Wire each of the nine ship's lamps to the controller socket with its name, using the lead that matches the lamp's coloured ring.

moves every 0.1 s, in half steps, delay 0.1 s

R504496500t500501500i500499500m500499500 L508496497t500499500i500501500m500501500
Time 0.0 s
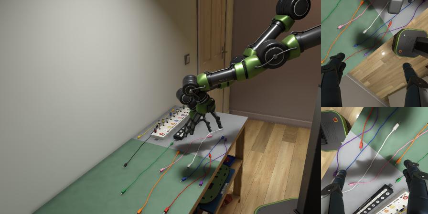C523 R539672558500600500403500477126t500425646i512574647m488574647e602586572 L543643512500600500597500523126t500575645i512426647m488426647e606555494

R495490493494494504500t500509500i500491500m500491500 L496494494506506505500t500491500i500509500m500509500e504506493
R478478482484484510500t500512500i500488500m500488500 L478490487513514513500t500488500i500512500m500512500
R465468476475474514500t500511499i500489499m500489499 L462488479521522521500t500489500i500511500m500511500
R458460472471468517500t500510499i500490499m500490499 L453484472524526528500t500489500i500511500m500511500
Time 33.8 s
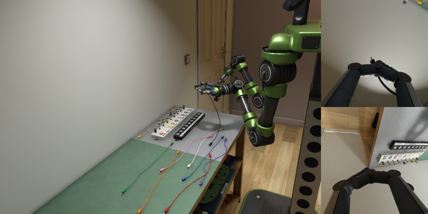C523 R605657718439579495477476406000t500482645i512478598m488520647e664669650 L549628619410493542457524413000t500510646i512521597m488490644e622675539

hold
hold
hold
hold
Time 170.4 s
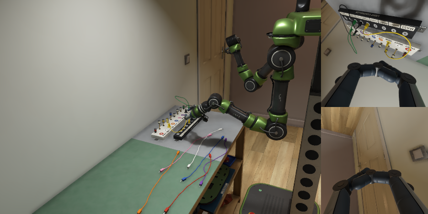C523 R631605755484553583401491487000t500483645i512479597m488520647e655646673 L529664598457540581436550442000t500517645i512521597m488480647e641663538

L466502411535464488500
L466500411535464488500
L468502412535464488500
L468502412535464488500
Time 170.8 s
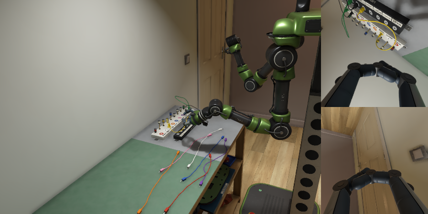C523 R631605755484553583401491487000t500483645i512479597m488520647e655646673 L523664586445529578450564441000t500517645i512521597m488480647e644663538

L468500412535464488500
L466500411534464490500
L465500413534464490500
L467502414534464490500
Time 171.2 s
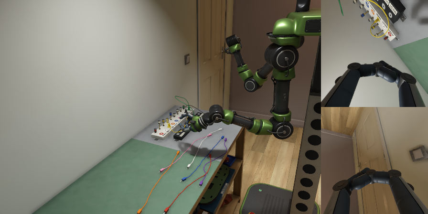C523 R631605755484553583401491487000t500483645i512479597m488520647e655646673 L516664569430517569468579448000t500517645i512521597m488480647e645662540

L467500414534464490500
L467502414534464490500
L466500416536464491500
L466500416536464491500
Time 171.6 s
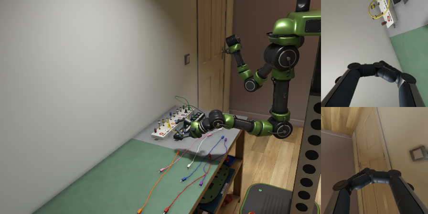C523 R631605755484553583401491487000t500483645i512479597m488520647e655646673 L511664557419509558480588458000t500517645i512521597m488480647e643663541

L466500416535464493500
L466500416535464493500
L466500416535464493500
L466500416535462493500
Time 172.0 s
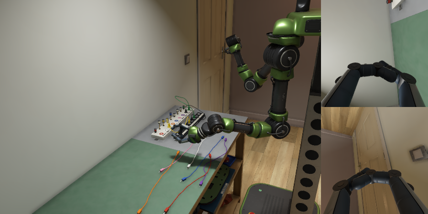C523 R631605755484553583401491487000t500483645i512479597m488520647e655646673 L505664543409503542491596474000t500517645i512521597m488480647e640663541

L468500417535462493500
L468498417534464495500
L468500417536464496500
L466498416536464496500
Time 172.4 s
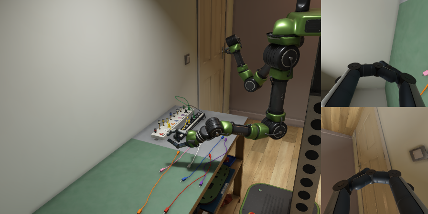C523 R631605755484553583401491487000t500483645i512479597m488520647e655646673 L499664529403500522498600492000t500517645i512521597m488480647e635663540

L465498418536462496500
L465498418536462496500
L465500418536462496500
L465498418535464497500
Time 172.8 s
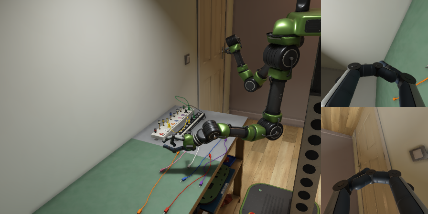C523 R631605755484553583401491487000t500483645i512479597m488520647e655646673 L493664515400500501500599513000t500517645i512521597m488480647e629663537

L465498418535464497500
L465496418535464497500
L465498418535464497500
L467498419537464498500
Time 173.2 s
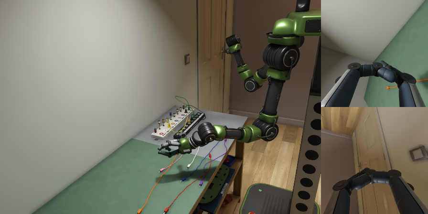C523 R631605755484553583401491487000t500483645i512479597m488520647e655646673 L487664501402504481497595532000t500517645i512521597m488480647e621662534

L465498418537462498500
L466498420536462500500
L467510423536462500500
L469524428536464500500
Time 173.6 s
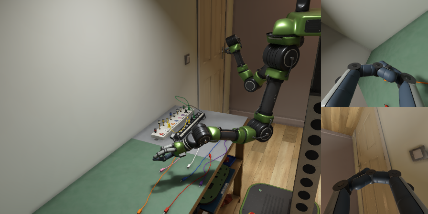C523 R631605755484553583401491487000t500483645i512479597m488520647e655646673 L481664487408510463489586550000t500517645i512521597m488480647e612660530

L472542435536464500500
L475554443535464502500
L478562446535464502500
L479562452533466501500
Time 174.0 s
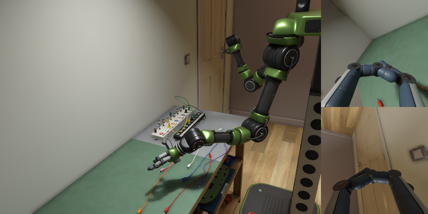C523 R631605755484553583401491487000t500483645i512479597m488520647e655646673 L476672476417519447477574563000t500517645i512521597m488480647e605657527

L486544466524474501500
hold
L500508496
hold
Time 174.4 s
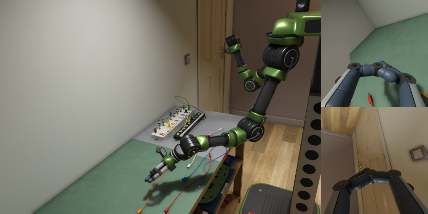C523 R631605754484553583401491487000t500483645i512479597m488520647e655646673 L474679471425526439468566568000t500517645i512521597m488480647e601655525

hold
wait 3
L504498502
hold
hold
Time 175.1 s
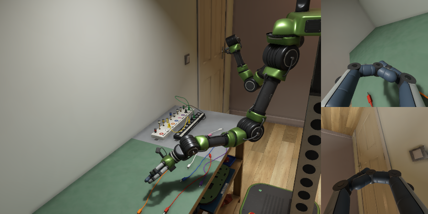C523 R631605755484553583401491487000t500483645i512479597m488520647e655646673 L474679471425526439468566568000t500517645i512521597m488480647e601655526

hold
hold
L495518484513488502500
L488538470523478503500
L484552465531468504500
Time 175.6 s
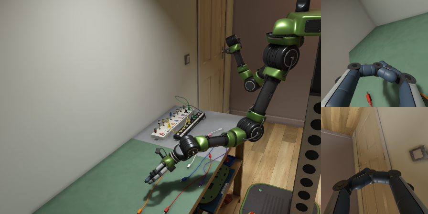C523 R631605755484553583401491487000t500483645i512479597m488520647e655646673 L473682469428528437464562570000t500517645i512521597m488480647e600655525

L484554470534466504500
L487548478536464504500
L490542484536464504500
L493534487535464506500
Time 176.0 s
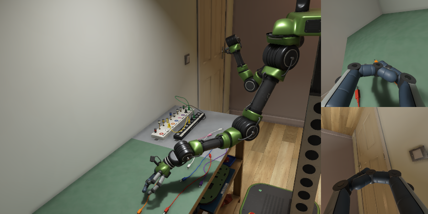C523 R631605754484553583401491487000t500483645i512479597m488520647e655646673 L471691464440540431448547572000t500517645i512521597m488480647e593651522

L494526490533466505500
L496516496524476505500
L498508499514486503500
hold
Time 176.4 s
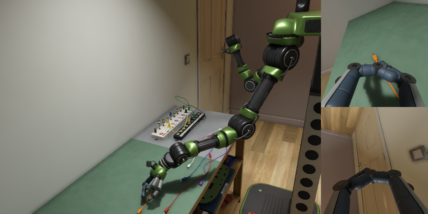C523 R631605754484553583401491487000t500483645i512479597m488520647e655646673 L470695463450549429436535569000t500517645i512521597m488480647e589649521

hold
hold
hold
L485506477500498500500
L469516455500494500500
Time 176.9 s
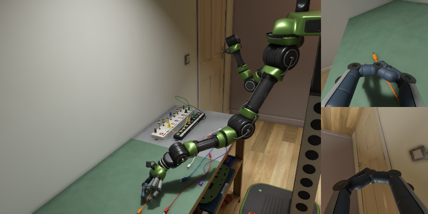C523 R631605755484553583401491487000t500483645i512479597m488520647e655646673 L469695462451550429435534568000t500517645i512521597m488480647e588648521

L463526448500492500500
L469530455500490500500
L480530472500490500500
L492526485500492500500
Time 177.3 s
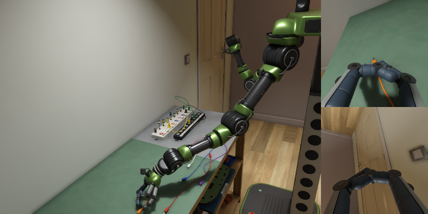C523 R631605754484553583401491487000t500483645i512479597m488520647e655646673 L463700455455550426432534565000t500517645i512521597m488480647e577638515

L498522495
L503518499
hold
L504506502
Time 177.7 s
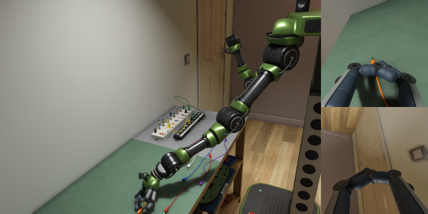C523 R631605755484553583401491487000t500483645i512479597m488520647e655646673 L462703454456549425431534563000t500516645i512521597m488480647e572634514

Lt500502501
Lt500503501
Lt500504502
Lt500506502
Lt500503501m500515496
Lt500485497m500518494
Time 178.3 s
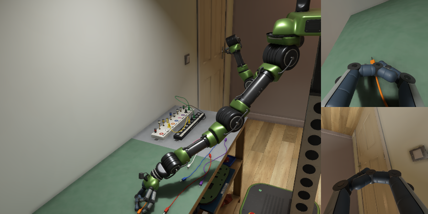C523 R631605755484553583401491487000t500483645i512479597m488520647e655646673 L462703454456549425431534563000t500516645i512521597m488481647e572634514

L504506500t500482496m500517494
Lm500514494
Lm500517492
Lm500518491
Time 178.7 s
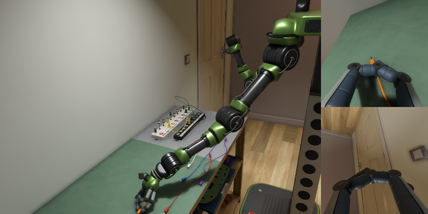C523 R631605755484553583401491487000t500483645i512479597m488520647e655646673 L462704454456549425431534563000t500509646i512521597m488489644e572633514

hold
hold
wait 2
L507492499
L508478497
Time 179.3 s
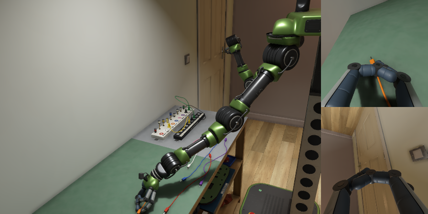C523 R631605755484553583401491487000t500483645i512479597m488520647e655646673 L462704454456550425431534563000t500509646i512521597m488490644e572634514

L508460497
L508448497
L507456499
hold
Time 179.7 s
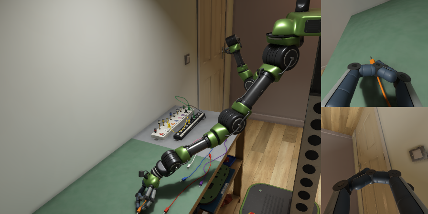C523 R631605754484553583401491487000t500483645i512479597m488520647e655646673 L463698453456550425431534564000t500509646i512521597m488490644e577639515

hold
hold
hold
L504478500498500499500
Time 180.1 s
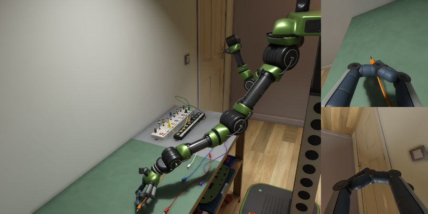C523 R631605754484553583401491487000t500483645i512479597m488520647e655646673 L463696453456550425431534564000t500509646i512521597m488490644e577639516

L505454503496502498500
L507426513491510496500
L512408526484518492500
L519398543478526487500
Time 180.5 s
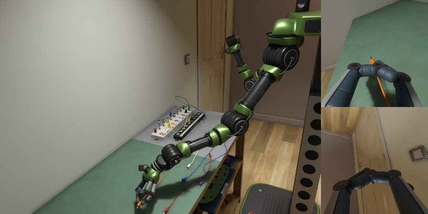C523 R631605754484553583401491487000t500483645i512479597m488520647e655646673 L464689454455549425433537565000t500509646i512521597m488490644e581642517

L523392556472532484500
L527390563470534483500
L528390565470536485500
L528390565470536485500
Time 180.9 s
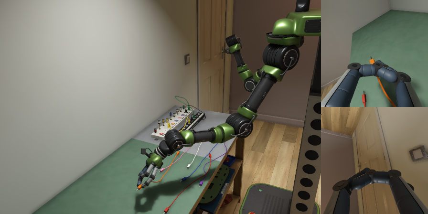C523 R631605754484553583401491487000t500483645i512479597m488520647e655646673 L467672463445542427449552568000t500509646i512521597m488490644e588648522

L528390565470536485500
L528390565468536484500
L528392565468538484500
L528390565468538484500
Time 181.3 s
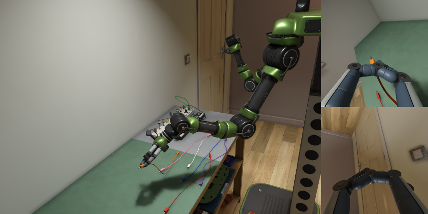C523 R631605755484553583401491487000t500483645i512479597m488520647e655646673 L471652476433534434471570566000t500509646i512521597m488490644e591651525

L527390567470538485500
L525390566469536487500
L522392567469536487500
L510400574469538487500
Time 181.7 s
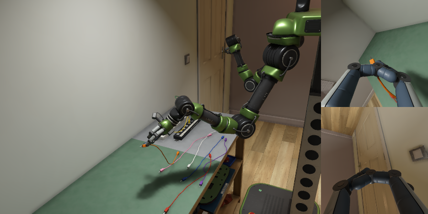C523 R631605755484553583401491487000t500483645i512479597m488520647e655646673 L475636485424530443488581558000t500509646i512521597m488490644e590650527

L492412583469538487500
L471428595469538487500
L458442602469536487500
L449450606469536487500
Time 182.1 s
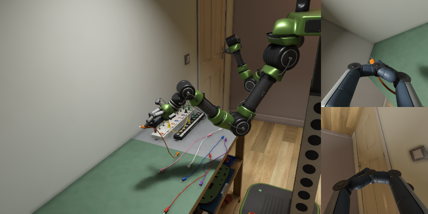C523 R631605755484553583401491487000t500483645i512479597m488520647e655646673 L473622499415527455506590543000t500509646i512521597m488490644e583646530

L446452607468538488500
L444452608468538488500
L444454608468538488500
L444454608468538488500
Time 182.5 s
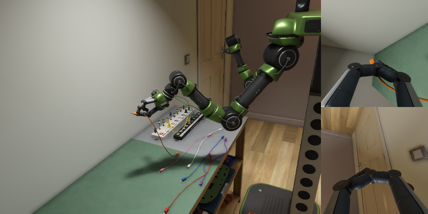C523 R631605755484553583401491487000t500483645i512479597m488520647e655646673 L463615517409526469520595523000t500509646i512521597m488490644e574640536

L448454608469538487500
L468458596468538488500
L497466577470536489500
L545486536469536491500
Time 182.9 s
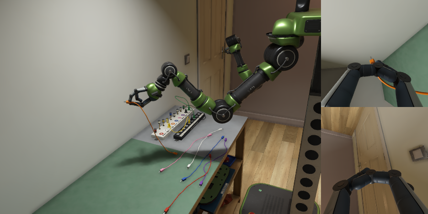C523 R631605755484553583401491487000t500483645i512479597m488520647e655646673 L455608535406529484529596500000t500509646i512521597m488490644e566633542

L586502498467536495500
L612514469467536499500
L621520460465536503500
L623522463464534504500
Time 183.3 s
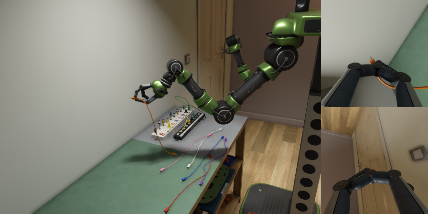C523 R631605755484553583401491487000t500483645i512479597m488520647e655646673 L468608536405530498529593476000t500509646i512521597m488490644e575641539

L623526474462534504500
L618530501462532501500
L614536528461532498500
L609538550461530494500
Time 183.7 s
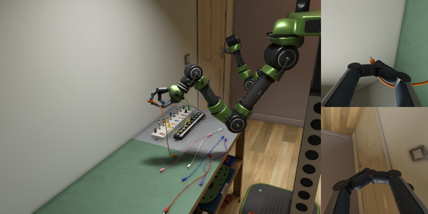C523 R631605754484553583401491487000t500483645i512479597m488520647e655646673 L487613533405529510521585452000t500509646i512521597m488490644e590651538

L608540561462530492500
L607542567460532491500
L604544570461532489500
L588546584462532487500
